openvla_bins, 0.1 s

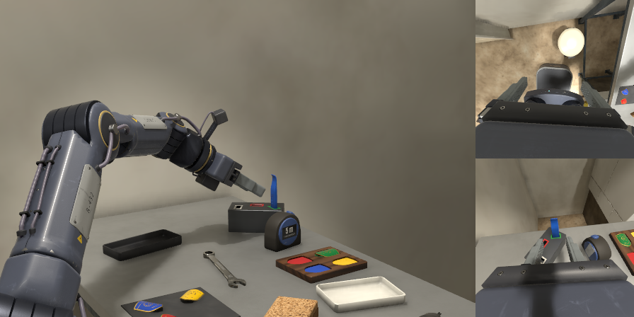R 28 58 1475, 74 45 49, 47 18 -87, 46. L -584 -8 1096, 2 98 21, 95 -8 29, 110. Base. Camera 464, -2 -98 -21

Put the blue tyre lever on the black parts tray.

134 131 131 128 128 128 106 128 128 128 128 128 128 255 128 128 128
